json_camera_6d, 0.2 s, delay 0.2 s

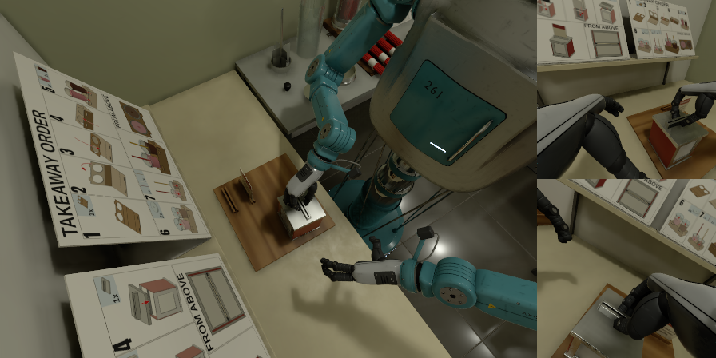R 92 72 772, 9 63 77, -90 38 -21, 9, tips 15 32 124, 20 56 125, 4 56 125. L 195 175 665, -24 -21 95, 91 -39 15, 96, tips 16 21 118, 21 -114 119, 4 -115 120. Base. Camera 883, -2 -44 -90
{"right": {"position": [0.092, 0.072, 0.772], "rotation": [0.426, 0.674, -0.603, -0.900, 0.382, -0.210], "gripper": 0.009, "thumb": [0.015, 0.032, 0.124], "index": [0.020, 0.056, 0.125], "middle": [0.004, 0.056, 0.125]}, "left": {"position": [0.195, 0.175, 0.665], "rotation": [-0.336, -0.897, -0.286, 0.910, -0.388, 0.146], "gripper": 0.096, "thumb": [0.016, 0.021, 0.118], "index": [0.021, -0.114, 0.119], "middle": [0.004, -0.115, 0.120]}, "base": [0.000, 0.000, 0.000]}

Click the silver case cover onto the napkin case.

{"right": {"position": [0.092, 0.074, 0.777], "rotation": [0.426, 0.675, -0.602, -0.900, 0.382, -0.208], "gripper": 0.000, "thumb": [0.017, 0.048, 0.119], "index": [0.020, 0.047, 0.122], "middle": [0.004, 0.051, 0.123]}, "left": {"position": [0.195, 0.175, 0.665], "rotation": [-0.336, -0.897, -0.286, 0.910, -0.388, 0.146], "gripper": 0.096, "thumb": [0.016, 0.021, 0.118], "index": [0.021, -0.115, 0.118], "middle": [0.004, -0.116, 0.120]}, "base": [0.000, 0.000, 0.000]}
